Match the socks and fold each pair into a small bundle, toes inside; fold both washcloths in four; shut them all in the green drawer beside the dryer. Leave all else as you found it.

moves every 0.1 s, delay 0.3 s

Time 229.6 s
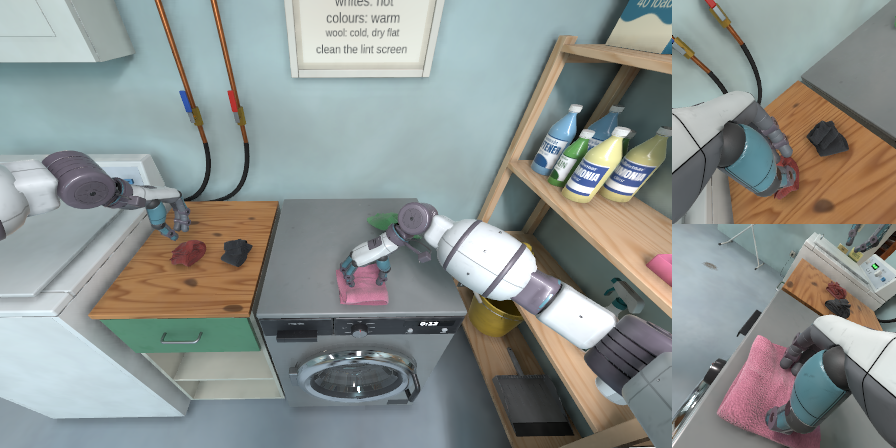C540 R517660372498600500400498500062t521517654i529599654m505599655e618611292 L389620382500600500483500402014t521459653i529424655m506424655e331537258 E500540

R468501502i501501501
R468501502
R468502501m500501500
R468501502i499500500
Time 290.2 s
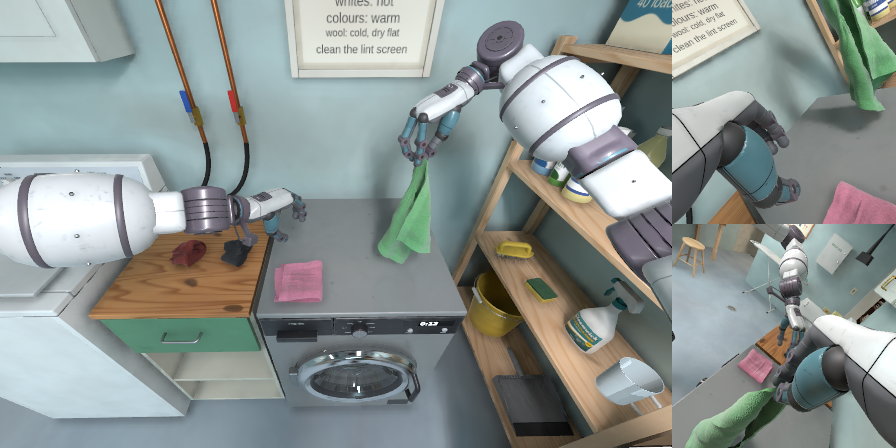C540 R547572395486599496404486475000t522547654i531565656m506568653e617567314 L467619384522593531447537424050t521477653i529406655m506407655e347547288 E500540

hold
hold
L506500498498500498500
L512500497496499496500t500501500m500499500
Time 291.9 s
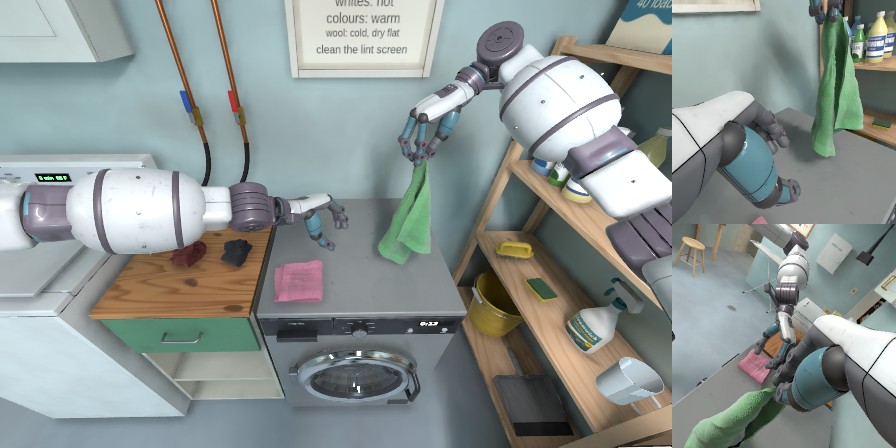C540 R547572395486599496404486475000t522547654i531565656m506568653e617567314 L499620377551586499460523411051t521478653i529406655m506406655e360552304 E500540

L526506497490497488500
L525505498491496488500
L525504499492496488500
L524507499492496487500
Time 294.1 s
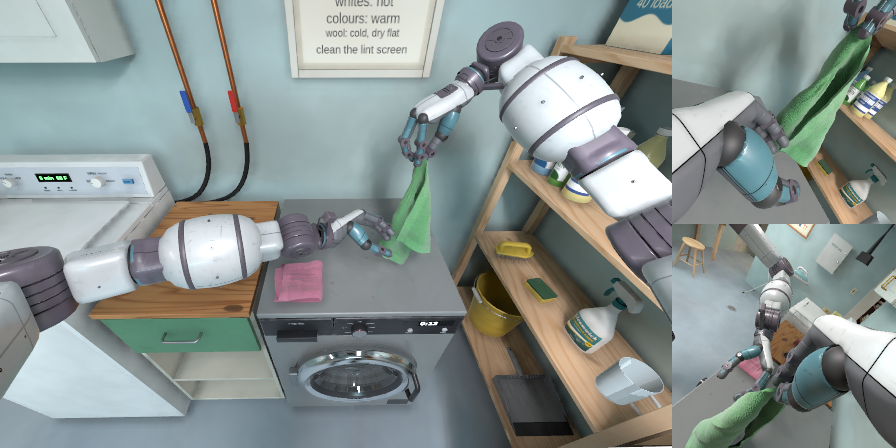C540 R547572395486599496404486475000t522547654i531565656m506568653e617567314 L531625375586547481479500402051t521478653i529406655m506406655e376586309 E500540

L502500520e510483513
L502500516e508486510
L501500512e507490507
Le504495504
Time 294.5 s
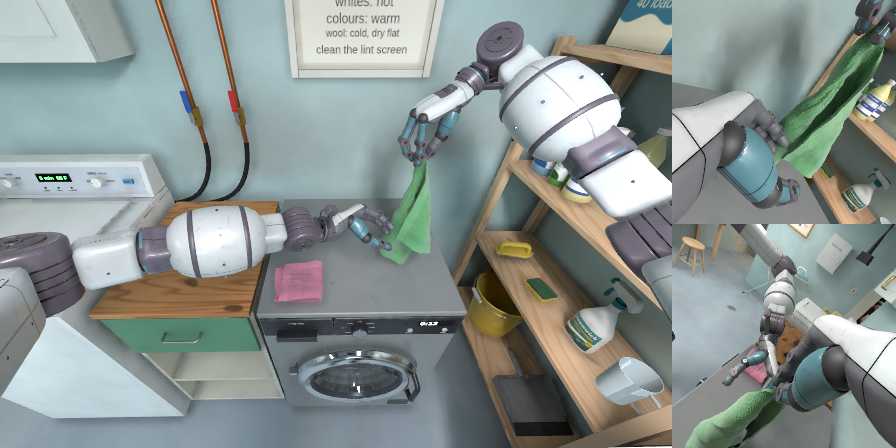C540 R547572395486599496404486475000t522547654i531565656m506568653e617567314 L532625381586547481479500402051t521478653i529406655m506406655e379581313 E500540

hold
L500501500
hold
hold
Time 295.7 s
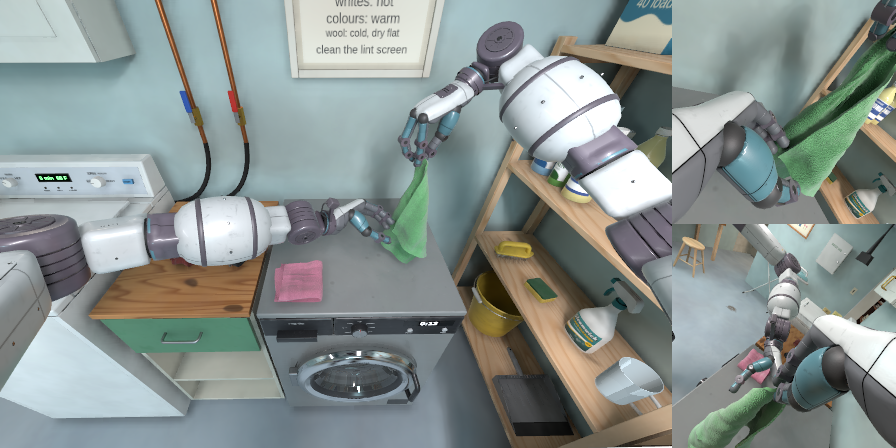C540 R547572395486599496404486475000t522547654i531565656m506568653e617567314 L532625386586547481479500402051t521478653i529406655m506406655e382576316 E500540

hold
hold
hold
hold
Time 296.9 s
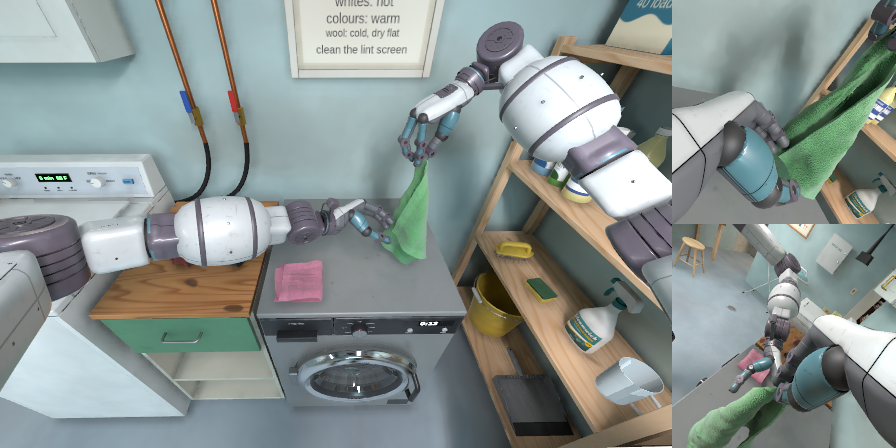C540 R547572395486599496404486475000t522547654i531565656m506568653e617567314 L532625386586547481479500402051t521478653i529406655m506406655e382576316 E500540

hold
hold
hold
hold
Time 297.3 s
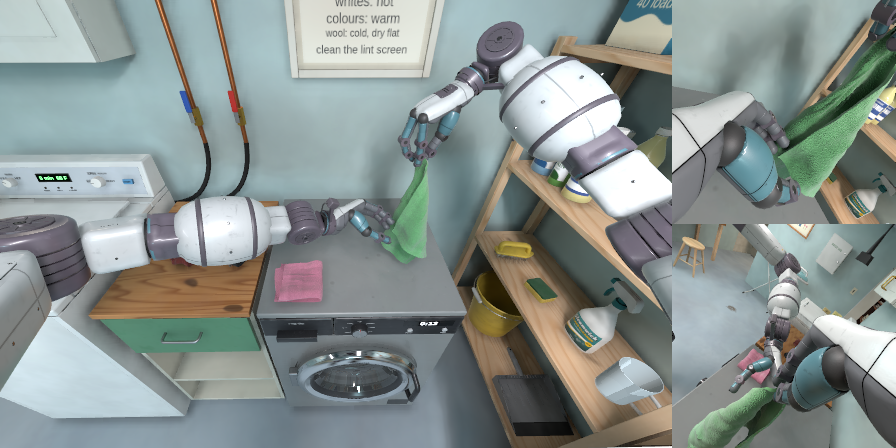C540 R547572395486599496404486475000t522547654i531565656m506568653e617567314 L532625386586547481479500402051t521478653i529406655m506406655e382576316 E500540

hold
hold
hold
hold
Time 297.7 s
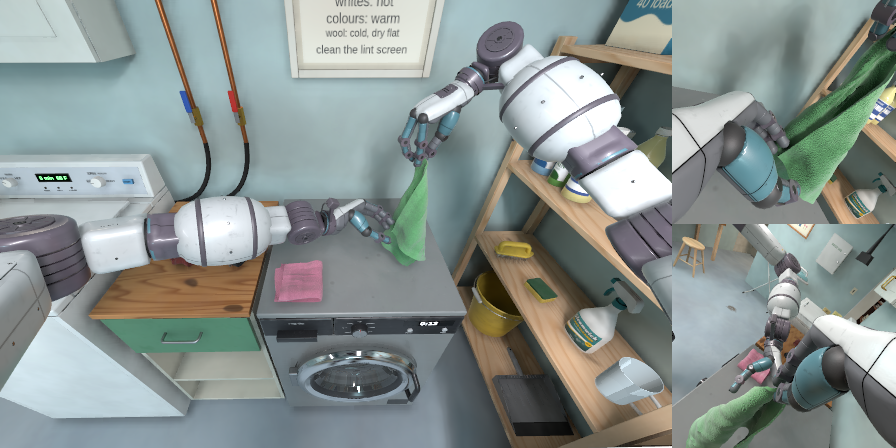C540 R547572395486599496404486475000t522547654i531565656m506568653e617567314 L532625386586547481479500402051t521478653i529406655m506406655e382576316 E500540

hold
hold
hold
hold
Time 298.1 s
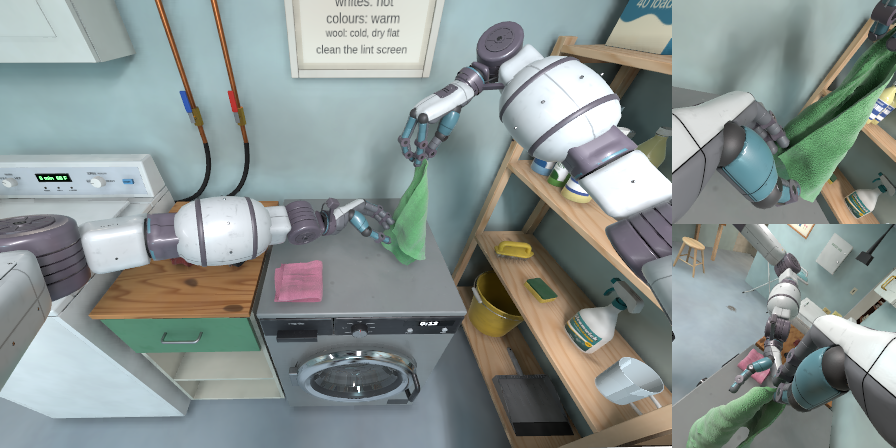C540 R547572395486599496404486475000t522547654i531565656m506568653e617567314 L532625386586547481479500402051t521478653i529406655m506406655e382576316 E500540

hold
hold
hold
L504500501500502500500
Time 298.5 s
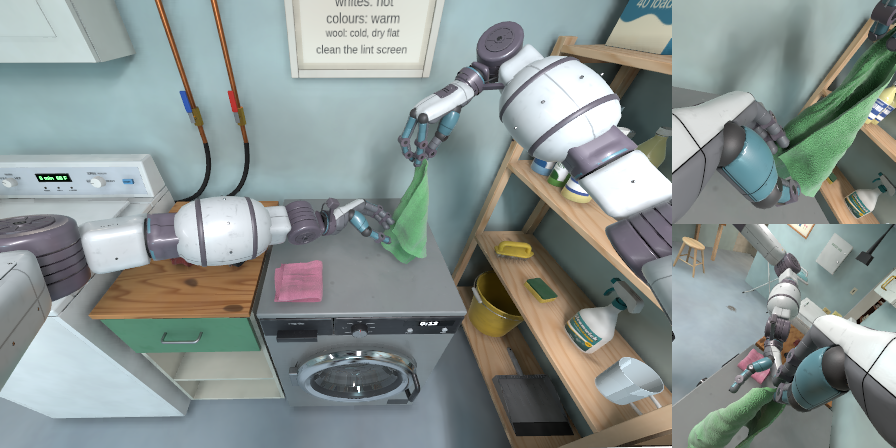C540 R547572395486599496404486475000t522547654i531565656m506568653e617567314 L532625386586547481479500402051t521478653i529406655m506406655e382576316 E500540

L508500503500504500500
L511499505500507500500
L512500506500508500500e533433528
L513499507500509501500
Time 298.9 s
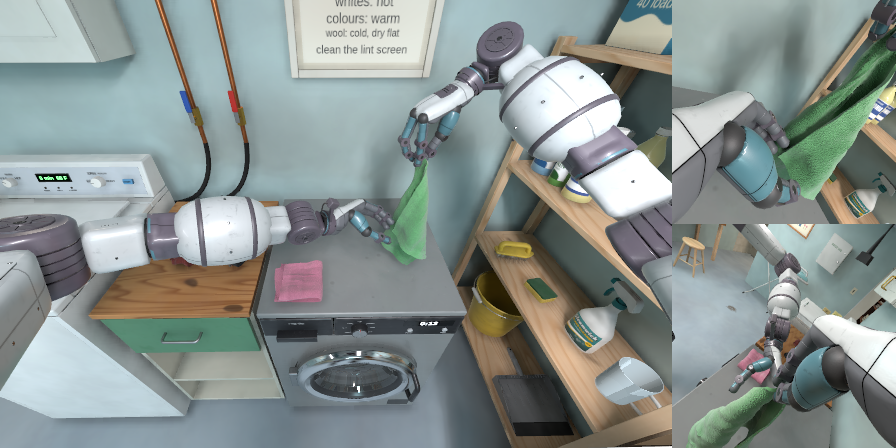C540 R547572395486599496404486475000t522547654i531565656m506568653e617567314 L533625386586547480478500402051t521478653i529406655m506406655e383575317 E500540

L514502503500511501500
L513500503500511501500
L509501502500509501500
L506501501500506501500
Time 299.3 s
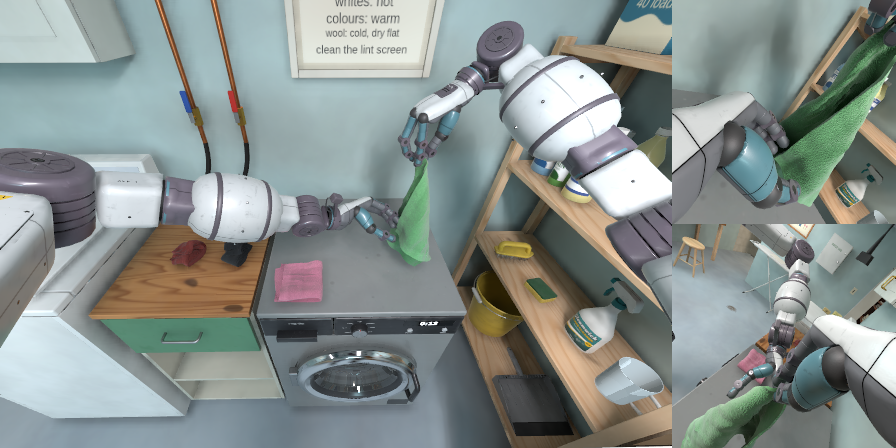C540 R547572395486599496404486475000t522547654i531565656m506568653e617567314 L537625388584546472468500405051t521478653i529406655m506406655e395552327 E500540

hold
hold
hold
hold
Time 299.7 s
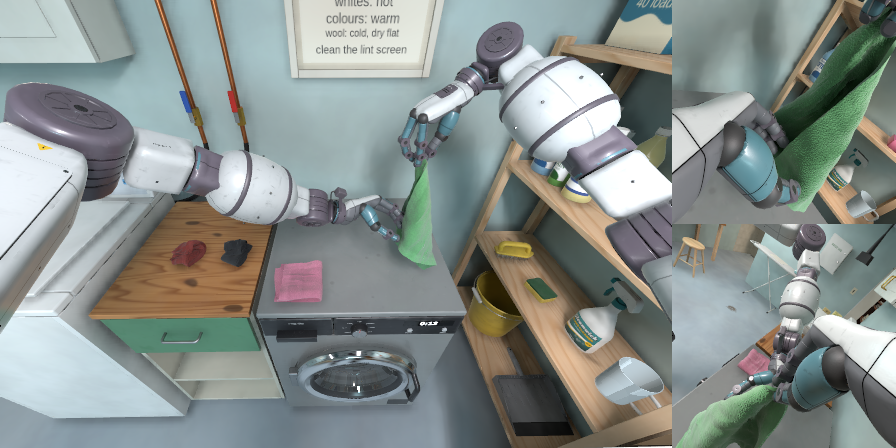C540 R547572395486599496404486475000t522547654i531565656m506568653e617567314 L541625389580547461456500410051t521478653i529406655m506406655e409538332 E500540

hold
hold
hold
hold
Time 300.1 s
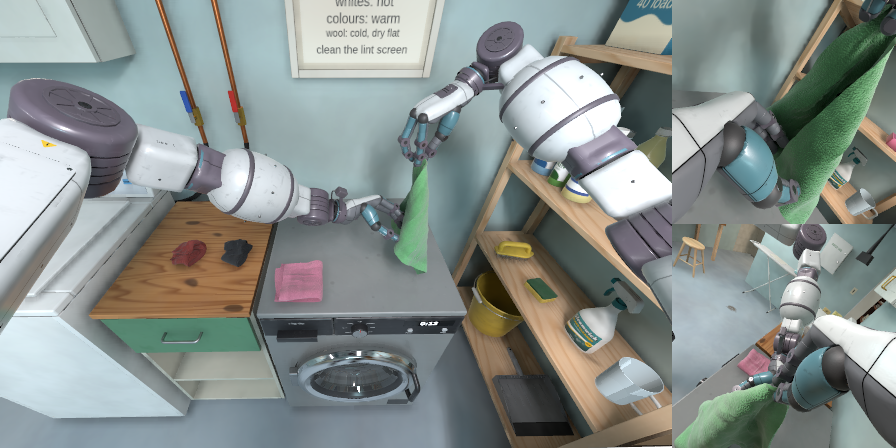C540 R547572395486599496404486475000t522547654i531565656m506568653e617567314 L541625388579547461456500410051t521478653i529406655m506406655e410537333 E500540

hold
hold
hold
hold
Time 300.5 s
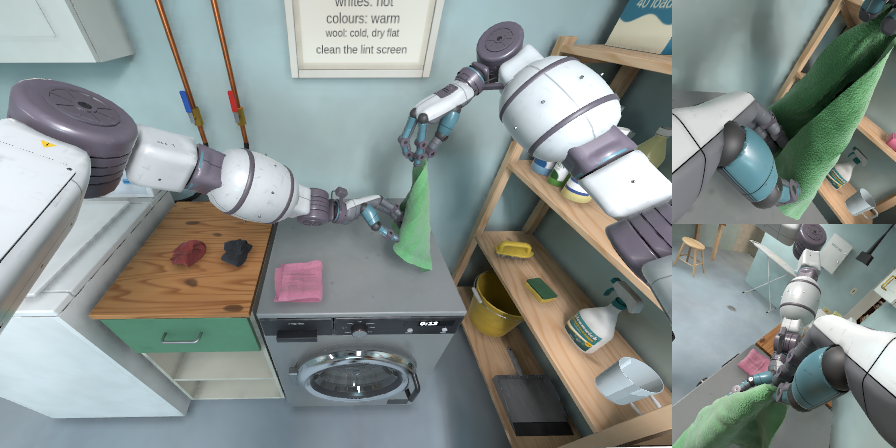C540 R547572395486599496404486475000t522547654i531565656m506568653e617567314 L541625388579547461456500410051t521478653i529406655m506406655e410537333 E500540

hold
hold
hold
hold
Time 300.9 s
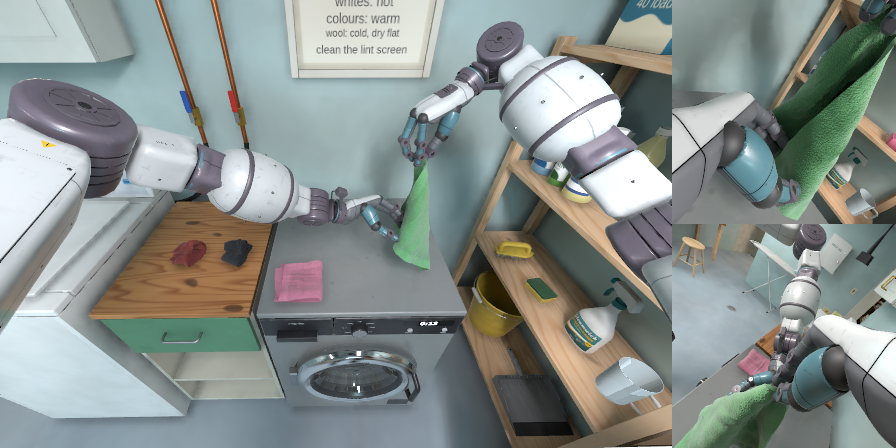C540 R547572395486599496404486475000t522547654i531565656m506568653e617567314 L541625388579547461456500410051t521478653i529406655m506406655e410537333 E500540

hold
hold
hold
hold
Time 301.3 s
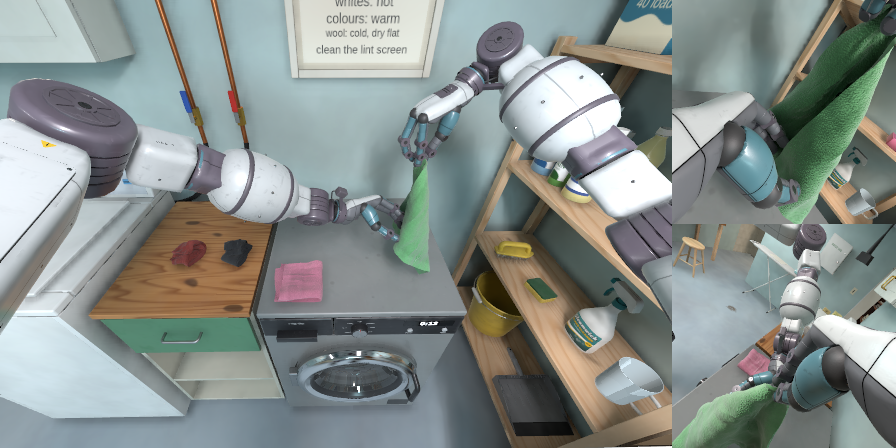C540 R547572395486599496404486475000t522547654i531565656m506568653e617567314 L541625388579547461456500410051t521478653i529406655m506406655e410537333 E500540

hold
hold
hold
hold
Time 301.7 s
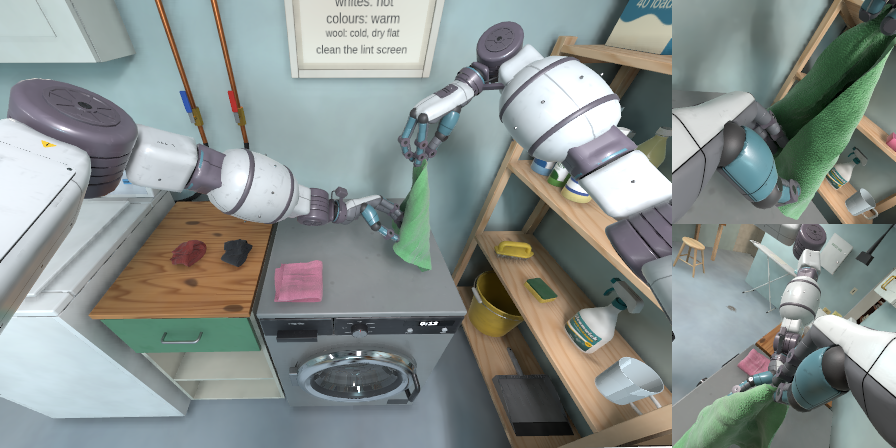C540 R547572395486599496404486475000t522547654i531565656m506568653e617567314 L541625388579547461456500410051t521478653i529406655m506406655e410537333 E500540

hold
hold
hold
hold
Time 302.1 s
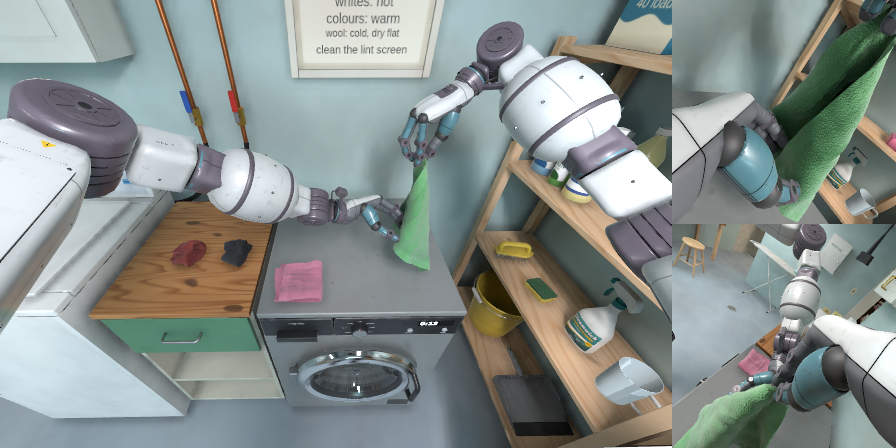C540 R547572395486599496404486475000t522547654i531565656m506568653e617567314 L541625388579547461456500410051t521478653i529406655m506406655e410537333 E500540

hold
hold
hold
hold
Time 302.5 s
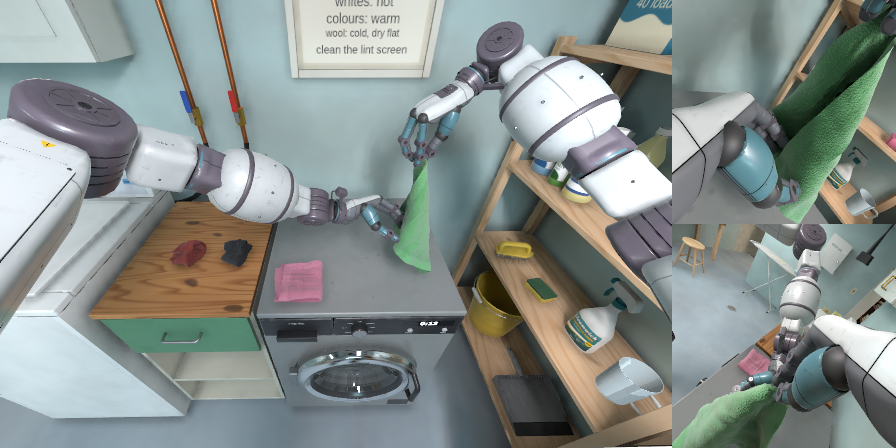C540 R547572395486599496404486475000t522547654i531565656m506568653e617567314 L541625388579547461456500410051t521478653i529406655m506406655e410537333 E500540

hold
hold
hold
hold
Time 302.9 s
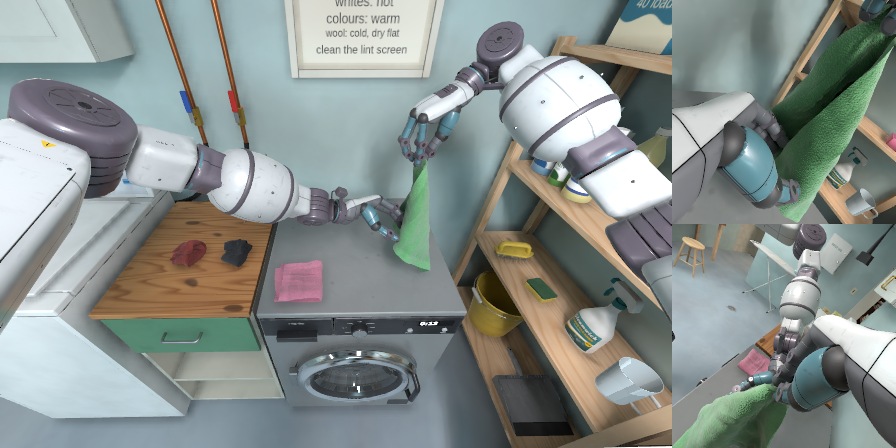C540 R547572395486599496404486475000t522547654i531565656m506568653e617567314 L541625388579547461456500410051t521478653i529406655m506406655e410537333 E500540

L495497499t500497500i500504500m500504500
L490494498500499500500t500495500i500505500m500506500
L484490498500498500500
L482487497500497500500t501491499i500506499m500503499
L484483497500497499500t501500500i500501500m500501500
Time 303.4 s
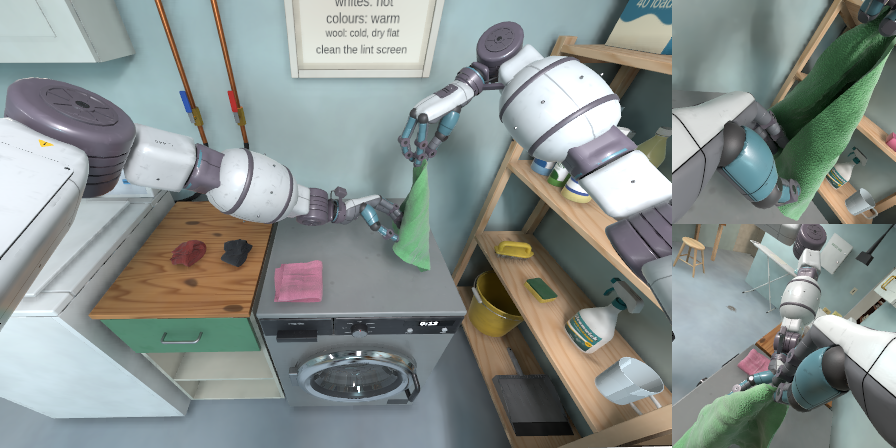C541 R547572395486599496404486475000t522547654i531565656m506568653e617567314 L540625388579547461456500410048t521477653i529408655m506408655e410537332 E500540

L489480496500498499500t500500501
L494479496499498499500t500502500
L496476495499498498500
L498476495499499498500
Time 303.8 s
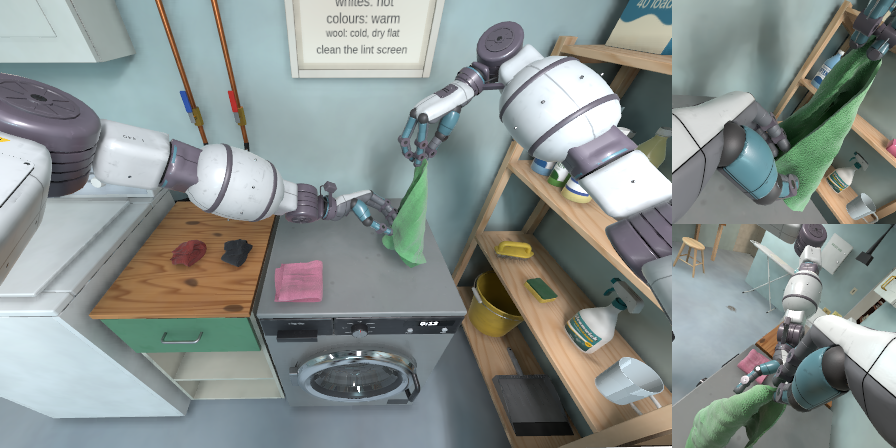C540 R547572395486599497404486475000t522547654i531565656m506568653e617567314 L534619387581546465460500408038t522471653i529413655m506412654e402535329 E500540

L498475496499499498500
L501476497499499497500
L502478498499500497500
L503481499
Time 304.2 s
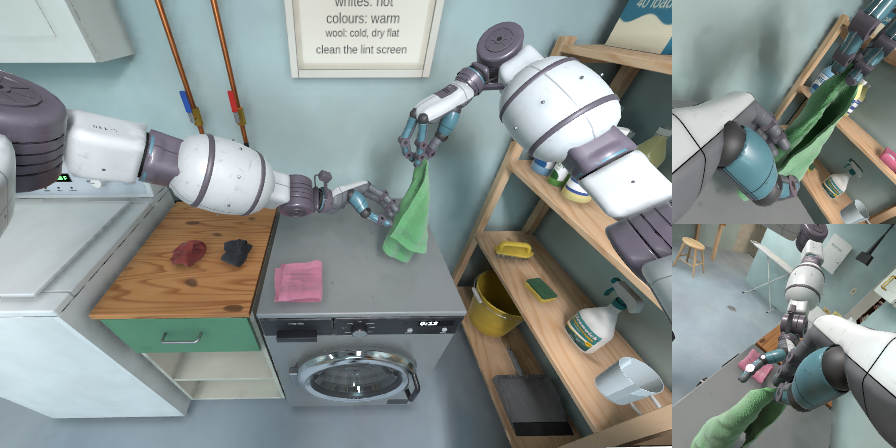C540 R547572395486599496404486475000t522547654i531565656m506568653e617567314 L532610386583544466462500408039t522472653i529412655m506412655e395531326 E500540

L503484500499500499500
L502493500499500499500
hold
hold
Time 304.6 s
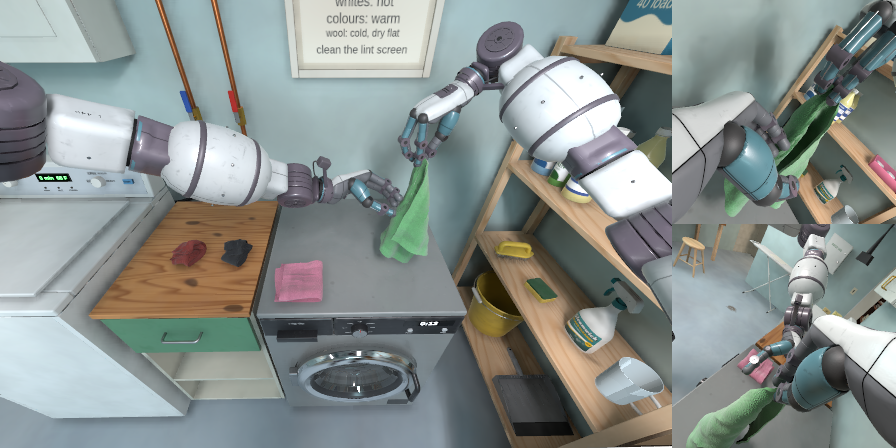C540 R547572395486599497404486475000t522547654i531565656m506568653e617567314 L533601385584541466462500407039t522472653i529412655m506412655e394527325 E500540

hold
hold
hold
hold
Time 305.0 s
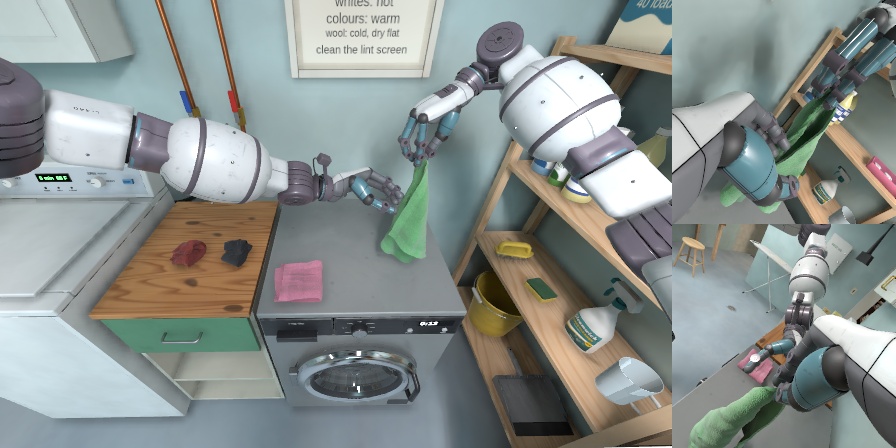C540 R547572395486599496404486475000t522547654i531565656m506568653e617567314 L533600385585541466462500407039t522472653i529412655m506412655e394526325 E500540

hold
hold
hold
hold
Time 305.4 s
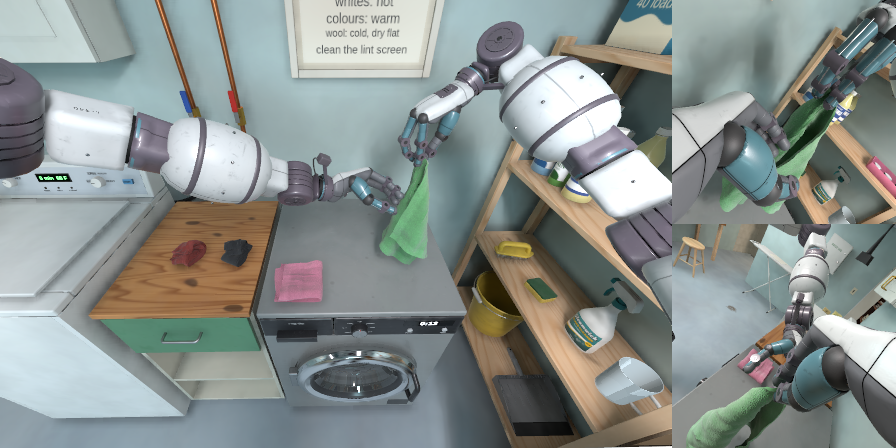C540 R547572395486599497404486475000t522547654i531565656m506568653e617567314 L533600385585540466462500407039t522472653i529412655m506412655e394526325 E500540

hold
hold
hold
hold
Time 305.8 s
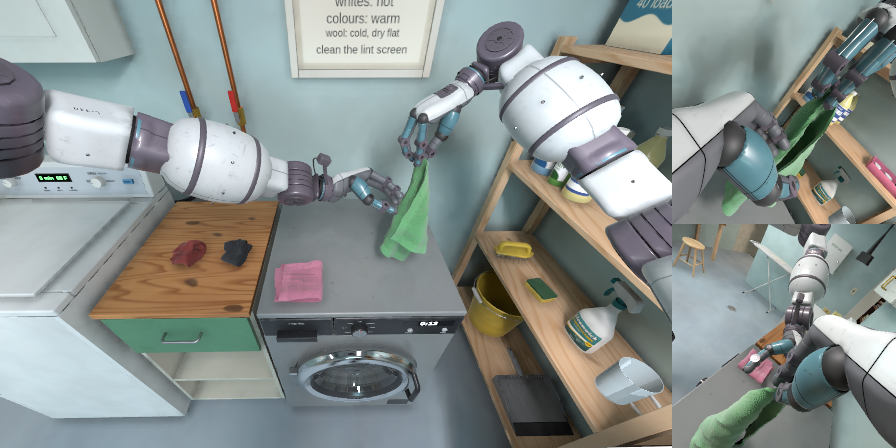C540 R547572395486599496404486475000t522547654i531565656m506568653e617567314 L533600385585540466462500407039t522472653i529412655m506412655e394526325 E500540

hold
hold
hold
hold
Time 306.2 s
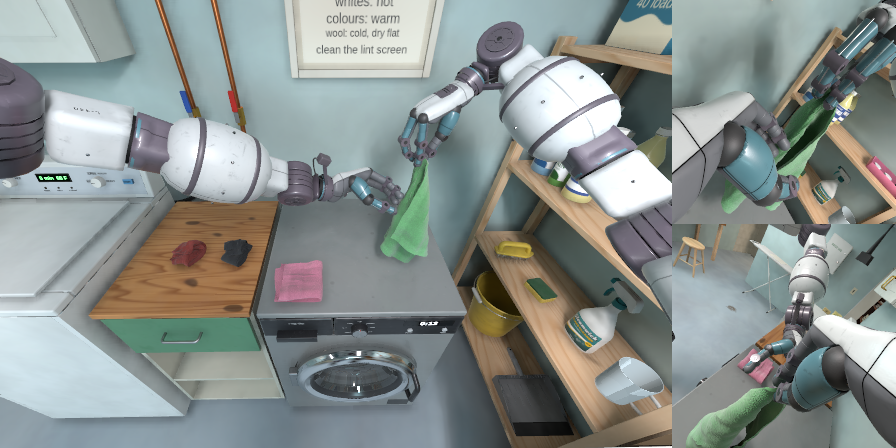C540 R547572395486599496404486475000t522547654i531565656m506568653e617567314 L533600385585540466462500407039t522472653i529412655m506412655e394526325 E500540

hold
hold
hold
L502499498500498500500
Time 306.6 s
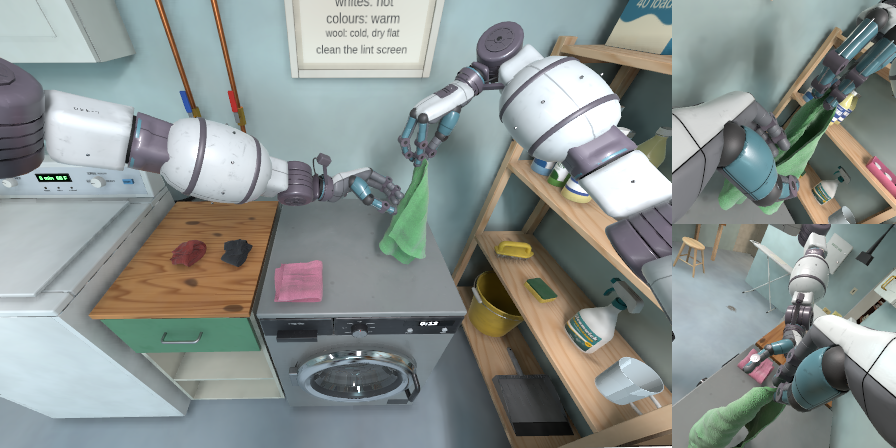C540 R547572395486599496404486475000t522547654i531565656m506568653e617567314 L533600385585540466462500407039t522472653i529412655m506412655e394526325 E500540

L504499496500496500500
L508499494500494500500
L507498495500492500500
L506497495500492500500
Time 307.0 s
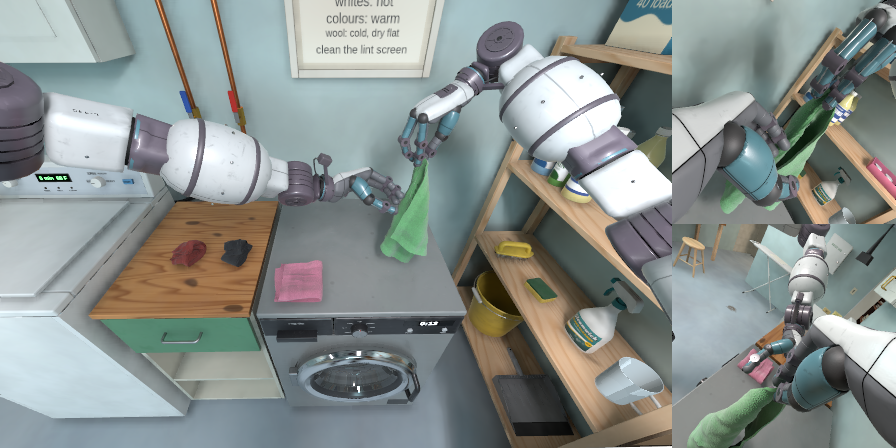C541 R547572395486599496404486475000t522547654i531565656m506568653e617567314 L534599385585540467464500407039t522472653i529412655m506412655e393527325 E500540

L502497497500492500500
L503496498501492499500e488572485
L506498498500491499500e497566487
L510498497500489499500e505563488
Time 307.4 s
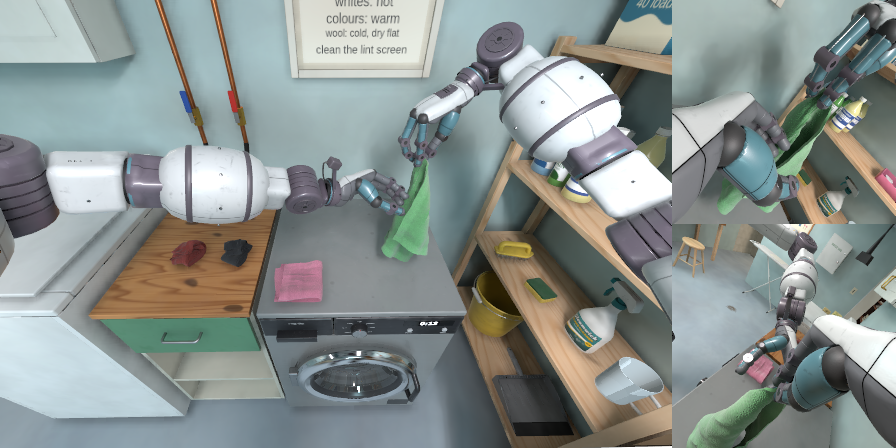C540 R547572395486599496404486475000t522547654i531565656m506568653e617567314 L537599383588541475473499404039t522472653i529412655m506412655e384547322 E500540

L512499498500488499500
L512499500501489499500
L513499501500490499500
L515499501500490500500
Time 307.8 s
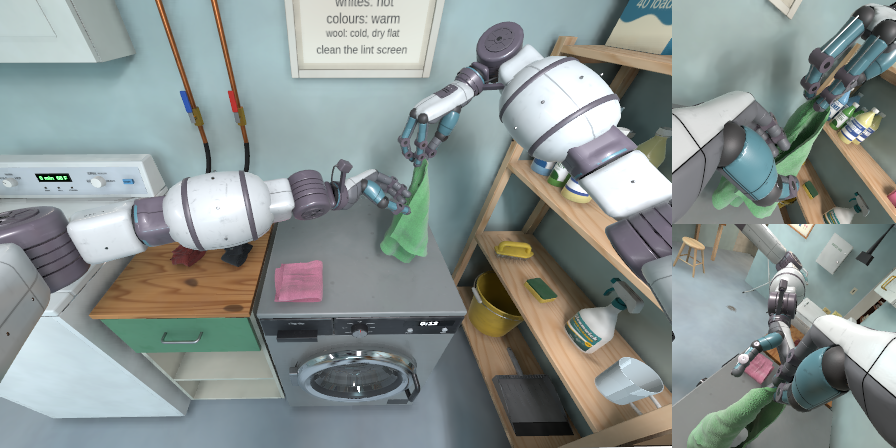C540 R547572395486599496404486475000t522547654i531565656m506568653e617567314 L540598382590541487486499401039t522472653i529412655m506412655e382573317 E500540

L515499501500491500500
L515500500
L514501499
L512501499
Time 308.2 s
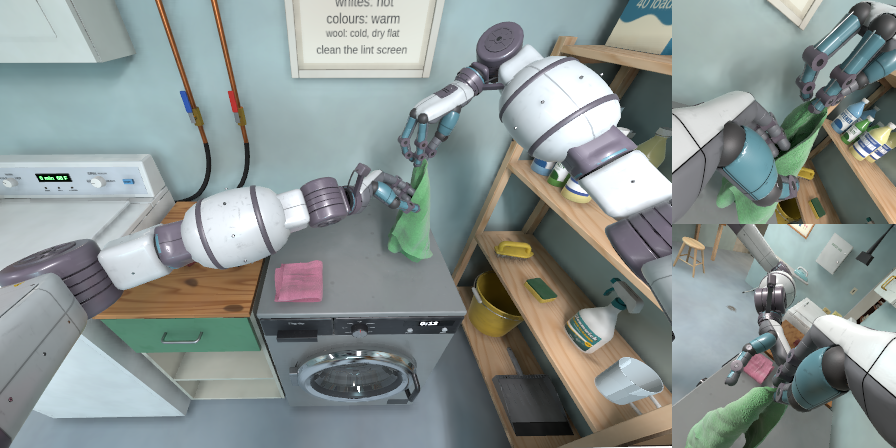C540 R547572395486599496404486475000t522547654i531565656m506568653e617567314 L545597384591541500501500400039t522472653i529412655m506412655e388589315 E500540

L510501498
L508501499
L505501499
hold
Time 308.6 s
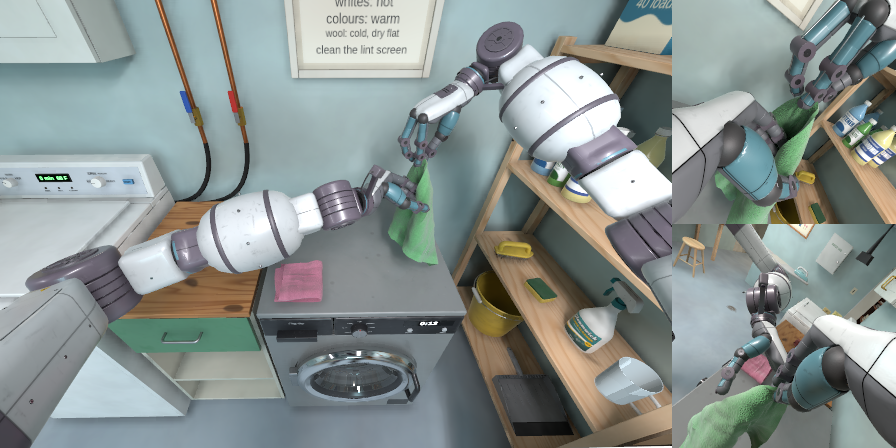C540 R547572395486599496404486475000t522547654i531565656m506568653e617567314 L550597384591541503503500400040t522472653i529412655m506412655e394594316 E500540

hold
hold
hold
hold
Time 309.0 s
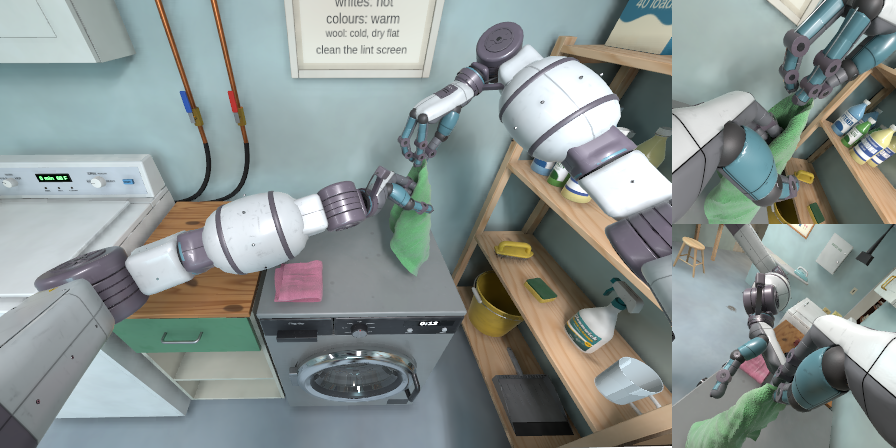C540 R547572395486599496404486475000t522547654i531565656m506568653e617567314 L551597383591541503503500400039t522472653i529412655m506412655e396595316 E500540

hold
hold
hold
hold
